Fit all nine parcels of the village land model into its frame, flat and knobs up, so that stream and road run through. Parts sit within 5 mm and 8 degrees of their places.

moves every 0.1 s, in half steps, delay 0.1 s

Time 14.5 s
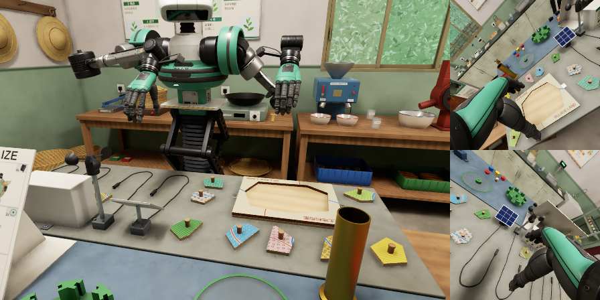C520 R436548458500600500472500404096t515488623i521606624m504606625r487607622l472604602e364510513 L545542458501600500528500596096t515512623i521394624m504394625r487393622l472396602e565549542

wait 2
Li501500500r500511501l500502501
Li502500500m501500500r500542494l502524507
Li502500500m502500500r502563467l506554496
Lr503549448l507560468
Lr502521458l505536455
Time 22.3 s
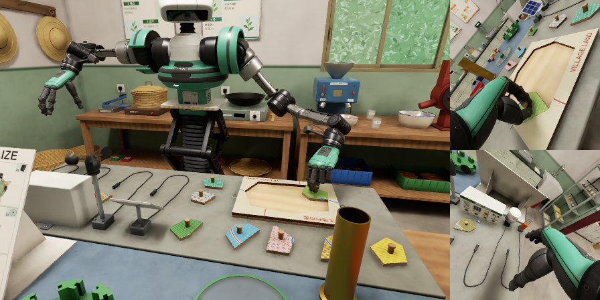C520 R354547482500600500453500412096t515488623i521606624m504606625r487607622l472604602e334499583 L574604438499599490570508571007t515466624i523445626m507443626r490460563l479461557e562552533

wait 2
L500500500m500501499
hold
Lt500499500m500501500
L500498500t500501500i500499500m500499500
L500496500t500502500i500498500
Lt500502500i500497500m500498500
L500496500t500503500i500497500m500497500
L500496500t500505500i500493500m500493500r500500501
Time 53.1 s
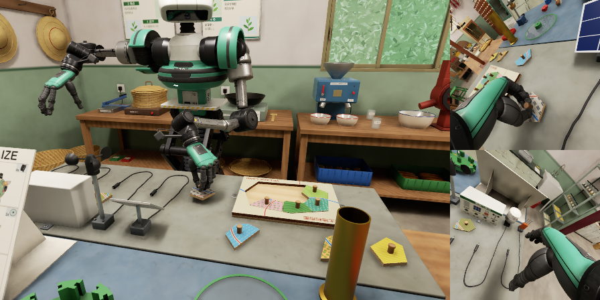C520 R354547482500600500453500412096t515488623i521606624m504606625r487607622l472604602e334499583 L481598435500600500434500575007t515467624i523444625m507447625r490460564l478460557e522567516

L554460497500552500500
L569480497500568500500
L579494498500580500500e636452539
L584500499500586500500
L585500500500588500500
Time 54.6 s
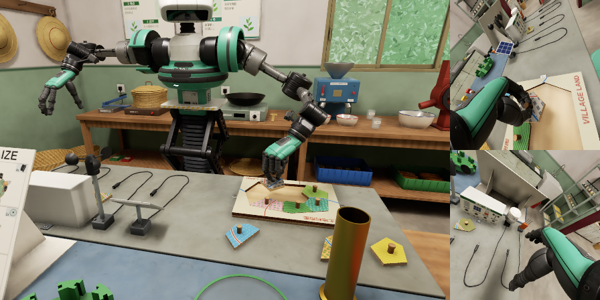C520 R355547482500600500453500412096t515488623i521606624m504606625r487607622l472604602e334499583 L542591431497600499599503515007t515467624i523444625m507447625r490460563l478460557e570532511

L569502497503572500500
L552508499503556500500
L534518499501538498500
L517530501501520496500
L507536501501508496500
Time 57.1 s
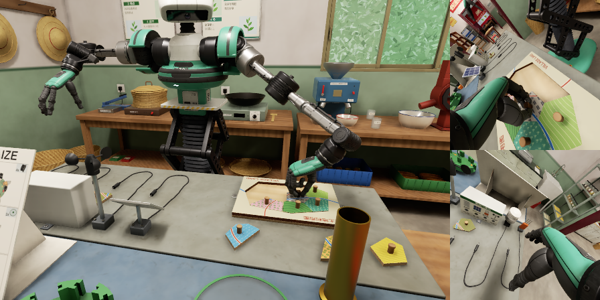C520 R354547482500600500453500412096t515488623i521606624m504606625r487607622l472604602e334499583 L557604429495600500594504466006t515467624i524444625m507447625r491460563l479460557e551530488

Li500501500
L500498500
Lt500501500i500499500m500499500
L500496500t500502500m500498500
Lt500502500i500498500m500497500
L502496501t500503500i500497500m500497500
L500494500t500506500i500493500m500493500
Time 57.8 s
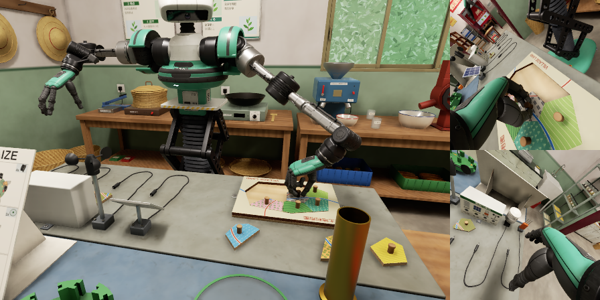C520 R355547482500600500453500412096t515488623i521606624m504606625r487607622l472604602e334499583 L557603429495600500594504466012t515469624i524441625m507444625r491460563l479460557e552531489

L500492500t500510500i500489500m500485500r500500502l500500502
L500486500t500506500
L498480499t500502500m500492500
L491468492500492500500m500498500l500501501
L480460484500484500500r500500501
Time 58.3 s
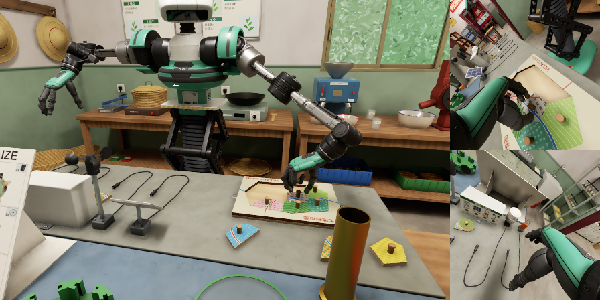C520 R355547482500600500453500412096t515488623i521606624m504606625r487607622l472604602e334499583 L556598428495600500595504468032t515477624i524431625m507430625r491460565l479460559e555531492

L460468467500470500500
L441482449500454500500
L421492433501440498500
L408498423500430497500
L401500416500426497500e485522503
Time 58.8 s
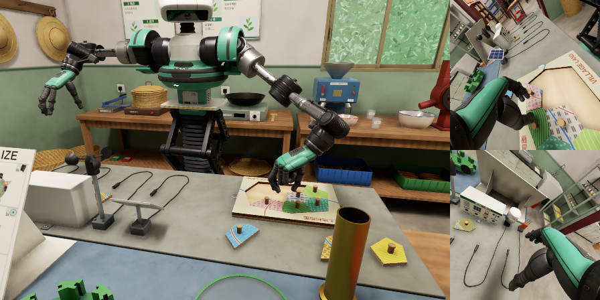C520 R355547482500600500453500412096t515488623i521606624m504606625r487607622l472604602e334499583 L539594414498600499599502513031t515477624i524430625m507430625r491460566l479461559e555535495

L402500415500424497500
L403498416500426500500
L408498420498428499500
L422502431498440499500
L439504445498454499500
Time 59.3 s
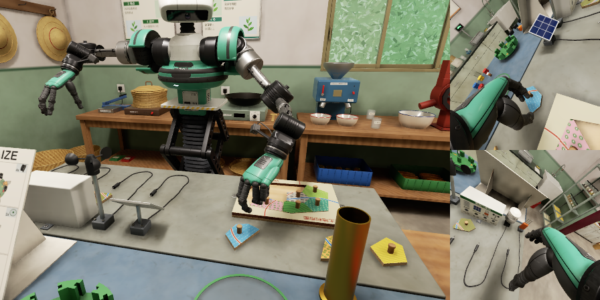C520 R354547482500600500453500412096t515488623i521606624m504606625r487607622l472604602e334499583 L514594393499600501571500571031t515477624i524430625m507430625r491460566l479461559e545539490

L464514465498470499500
L481522482498484499500
L492522494
L497514497
hold
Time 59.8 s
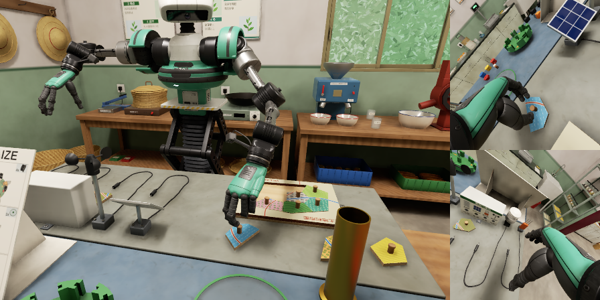C520 R355547482500600500453500412096t515488623i521606624m504606625r487607622l472604602e334499583 L508598388500600500559500581031t515477624i524430625m507430625r491460566l479461559e539540488

L500502500
hold
hold
L502512501t500498500i500503500m500503500
L503526503t500496500i500505500m500505500
L502530501t500496500i500505500m500505500
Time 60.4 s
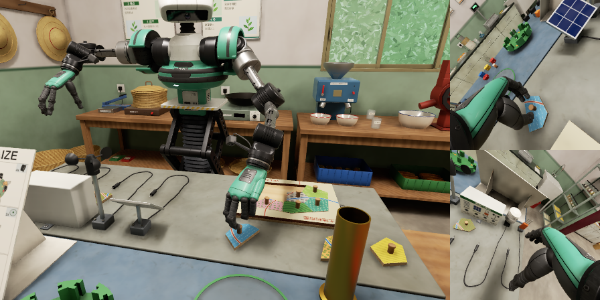C520 R354547482500600500453500412096t515488623i521606624m504606625r487607622l472604602e334499583 L509601388500600500559500581027t515475624i524433625m507433625r491460566l479461559e539541488

L500524500t500496500i500505500m500505500
L500514500t500497500i500505500m500505500
L502508501t500497500i500505500m500505500
Lt500497500i500505500m500505500
L500500500t500496500i500505500m500506500
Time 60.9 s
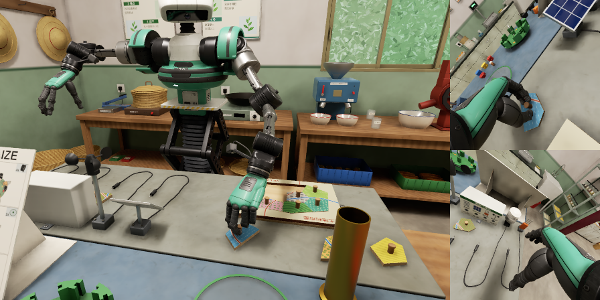C520 R354547482500600500453500412096t515488623i521606624m504606625r487607622l472604602e334499583 L509605389500600500559500581014t515470624i524441626m507441626r491460566l479461559e537541487

Lt500496500i500505500m500506500
Lt500496501i500506500m500506500
Lt500501500i500506499m500501499
Lt500497499i499501499m500501499r499500499
L500498500r499500498l500499499
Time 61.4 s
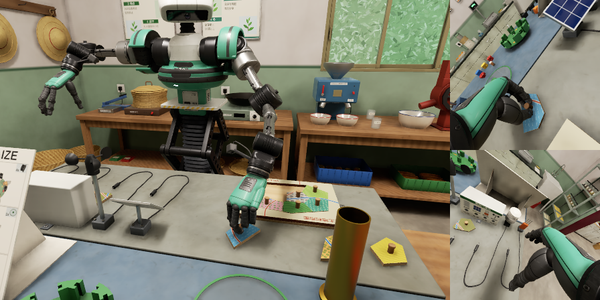C520 R354547482500600500453500412096t515488623i521606624m504606625r487607622l472604602e334499583 L509605388500600500559500581007t515469625i524447625m507446625r490460566l479461559e537541487

L500488500t501496499l500499498
L500474503499498502500r500500498
L506456508499492502500
L513442516500482500500
L524444530500468500500
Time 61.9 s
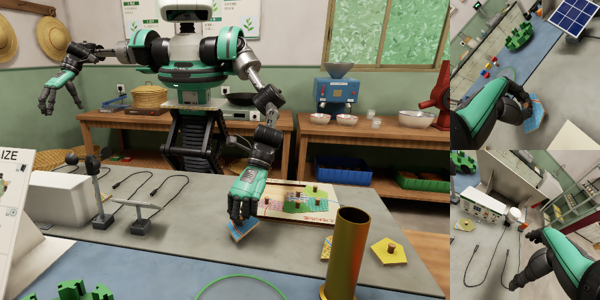C520 R354547482500600500453500412096t515488623i521606624m504606625r487607622l472604602e334499583 L510596390500600500554501584007t515467624i523445625m507445626r490460563l478460557e543541491

L535458546500454500500
L544478559500438500500
L551492567499426502500
L554498570499422502500
L556500571500422500500
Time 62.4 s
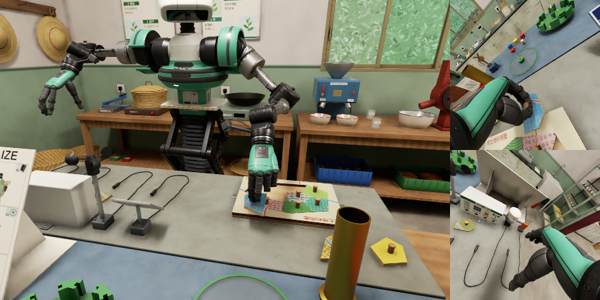C520 R355547482500600500453500412096t515488623i521606624m504606625r487607622l472604602e334499583 L523590406500600498498502600007t515467624i523445625m507445626r490460563l478460557e560543507

L556502571502420501500
L557502570500420500500
L558502571501420498500
L557502572503420500500e496516527
L557502572503420500500e494516523
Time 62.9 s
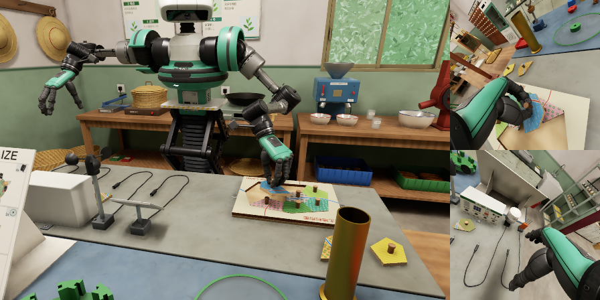C520 R354547482500600500453500412096t515488623i521606624m504606625r487607622l472604602e334499583 L538590425501600498431502572007t515467624i523445625m507445626r490460563l478460557e563547519

L557502572501420498500
L555502568501424498500
L549502563503430500500t499498500i500501500
L541510551504444498500
L529520537504458498500
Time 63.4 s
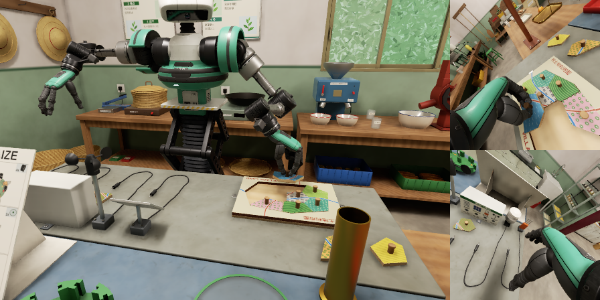C520 R355547482500600500453500412096t515488623i521606624m504606625r487607622l472604602e334499583 L553591442503600498401503515007t515467625i524445626m507445626r490460563l478460557e559552524

L516530521503476500500
L505536509502490501500
L502532504e496502502
L502522501
L500510500
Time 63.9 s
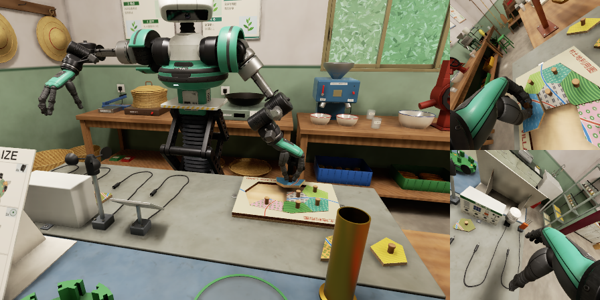C520 R354547482500600500453500412096t515488623i521606624m504606625r487607622l472604602e334499583 L555598444503600500400503504007t515467625i524445626m507445626r490460563l478460557e557554526

hold
hold
hold
L503502500504494501500
L506504499507488504500
L504504498
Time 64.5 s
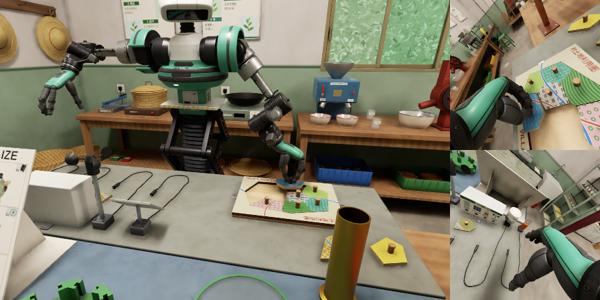C520 R355547482500600500453500412096t515488623i521606624m504606625r487607622l472604602e334499583 L556600445502600503400502499007t515467625i524445626m507445626r490460563l478460557e556554524

L501506498
L500508500
L502510501
L504510501t501498499
L507510501
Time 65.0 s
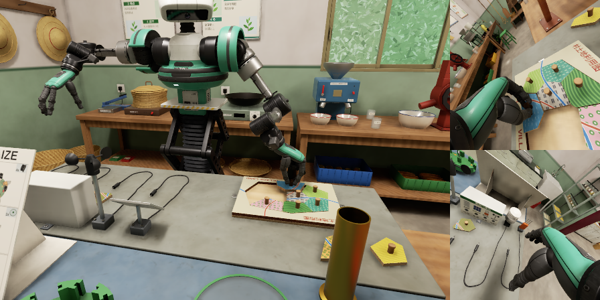C520 R355547482500600500453500412096t515488623i521606624m504606625r487607622l472604602e334499583 L556602444501600503400501498007t515467625i524445626m507445626r490460563l478460557e555555524

L507508501
L504506501
hold
L500502500
hold
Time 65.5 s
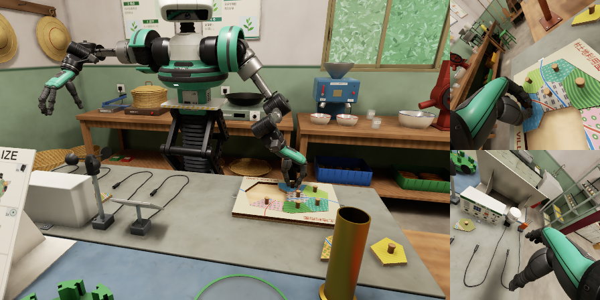C520 R354547482500600500453500412096t515488623i521606624m504606625r487607622l472604602e334499583 L557604444501600503400501498007t515467624i524445626m507445626r490460563l478460557e555555524

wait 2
Lt500499500
L500498500t499500500i500501500m500500501
L500496500t500501500i500499500m500499500
Lt500502500i500498500m500498500
L500496500t500502500i500497500m500497500
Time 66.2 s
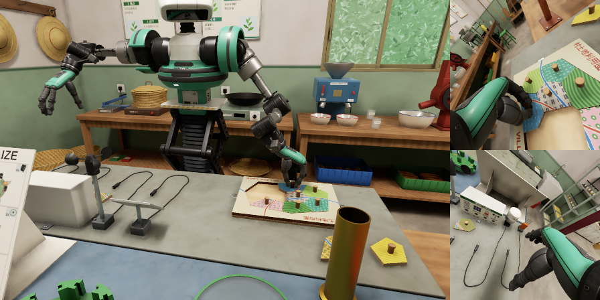C520 R355547482500600500453500412096t515488623i521606624m504606625r487607622l472604602e334499583 L557603444501600503400501498009t515468624i524444626m507445626r490460563l478460557e555555524

L500496500t500503500i500496500m500497500
L500494500t500508500i500489500m500489500r500500501l500500501
L500492500t500509500i500488500m500488500r500500502
L500488500t500505500r500500502l500500501
L497480500t500501500l500500501
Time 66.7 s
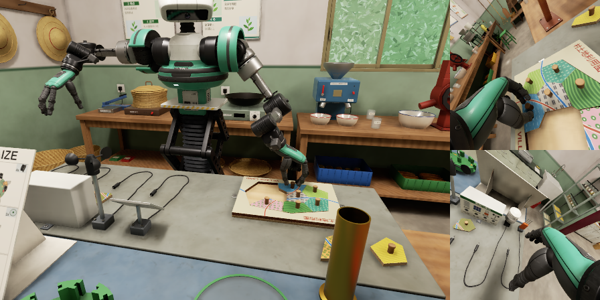C520 R355547482500600500453500412096t515488623i521606624m504606625r487607622l472604602e334499583 L557602444501600503400501498030t515477624i524432626m507432626r490460565l478460558e556555524

L487468503500504500500r500500501
L472462506500508500500
L447470508500516500500l501501501e503498500
L421484511499524502500e497504500
L396494513499530502500e487510497
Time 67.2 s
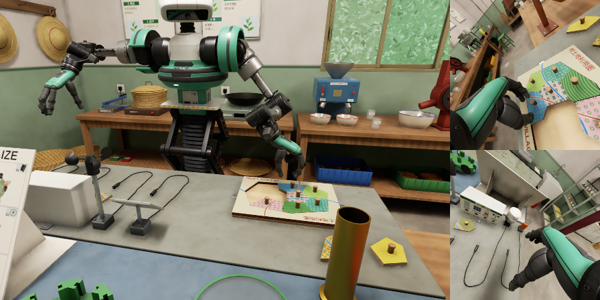C520 R355547482500600500453500412096t515488623i521606624m504606625r487607622l472604602e334499583 L548594446502600502400502508032t515477624i524430626m507430626r490460566l478461559e556554524

L376498513500536500500e499494476
L369498509500538500500e515470447
L372500509500538503500e509464432
L373500507500538503500e489476431
L373500504500538503500e467490437
